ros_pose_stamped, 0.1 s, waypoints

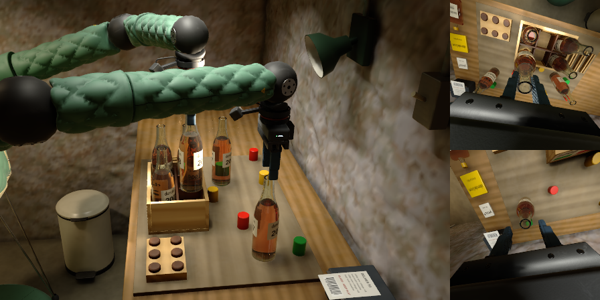R 892 -487 266, 0 0 -100, 7 100 0, 55. L 729 -314 334, 0 0 -100, 7 100 0, 27. Camera 582 -1369 756, 20 88 -43, 98 -21 3
right_pose: {position: {x: 0.8918, y: -0.4873, z: 0.2665}, orientation: {x: 0.034, y: 0.999, z: -0.001, w: 0.000}}
right_gripper: {position: 0.0554}
left_pose: {position: {x: 0.7295, y: -0.3141, z: 0.3342}, orientation: {x: 0.033, y: 0.999, z: -0.002, w: 0.001}}
left_gripper: {position: 0.0273}

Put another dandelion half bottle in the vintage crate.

right_pose: {position: {x: 0.8924, y: -0.4867, z: 0.2674}, orientation: {x: 0.028, y: 1.000, z: 0.001, w: -0.004}}
left_pose: {position: {x: 0.7293, y: -0.3139, z: 0.3347}, orientation: {x: 0.032, y: 0.999, z: 0.001, w: -0.003}}
left_gripper: {position: 0.0001}
